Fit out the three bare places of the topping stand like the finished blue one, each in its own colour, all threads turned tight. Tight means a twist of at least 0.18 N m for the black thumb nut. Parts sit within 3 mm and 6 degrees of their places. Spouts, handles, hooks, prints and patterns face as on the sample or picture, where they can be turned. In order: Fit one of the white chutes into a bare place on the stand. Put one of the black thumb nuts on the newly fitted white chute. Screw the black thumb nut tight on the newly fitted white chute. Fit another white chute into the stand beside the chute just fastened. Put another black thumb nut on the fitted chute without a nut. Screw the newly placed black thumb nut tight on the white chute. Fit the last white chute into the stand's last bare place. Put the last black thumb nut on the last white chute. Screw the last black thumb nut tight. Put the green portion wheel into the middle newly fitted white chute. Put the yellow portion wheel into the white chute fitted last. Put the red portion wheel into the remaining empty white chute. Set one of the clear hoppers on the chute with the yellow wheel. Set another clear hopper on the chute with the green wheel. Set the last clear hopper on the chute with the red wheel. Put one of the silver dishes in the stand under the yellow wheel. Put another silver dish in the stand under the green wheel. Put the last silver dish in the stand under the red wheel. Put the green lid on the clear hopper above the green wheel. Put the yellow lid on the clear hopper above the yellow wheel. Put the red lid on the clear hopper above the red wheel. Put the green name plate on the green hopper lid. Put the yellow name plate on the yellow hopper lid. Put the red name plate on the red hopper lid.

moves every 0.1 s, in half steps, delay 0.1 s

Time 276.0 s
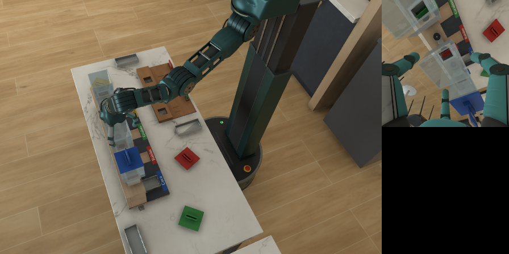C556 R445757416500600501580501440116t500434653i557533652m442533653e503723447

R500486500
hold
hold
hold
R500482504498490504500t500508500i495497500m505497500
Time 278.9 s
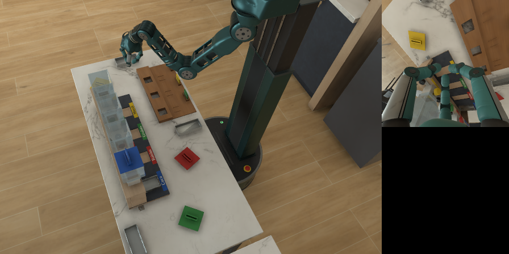C556 R443784532487599496576508436021t500481652i516509652m484509652e514772514

R499562592496526496500
R499560592496526500500
R499558592496526502500
R501560590496526502500
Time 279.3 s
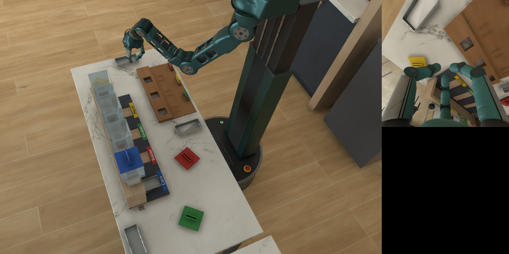C556 R443797552487599494563503422022t500480652i517510652m483510652e516772522

R499560592498526502500
R499560590498526502500
R499560586496524502500
R499556572496522502500
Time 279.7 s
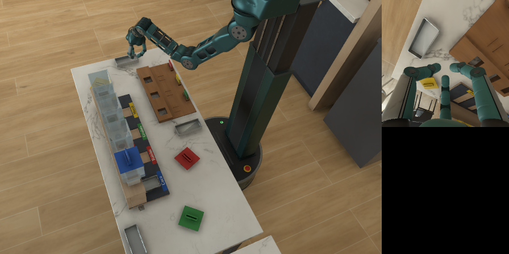C556 R443811571486599493547501412022t500480652i517510652m483510652e516770530

R499548556498518502500
R500540532500510502500
R500534512502506500500
R500520500
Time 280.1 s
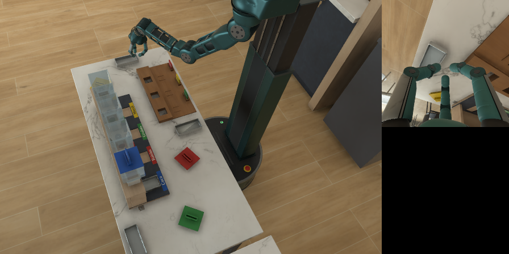C556 R443820579485599493539500408022t500480652i517510652m483510652e516768533

hold
hold
R496516498500498502500
R494534498498496502500
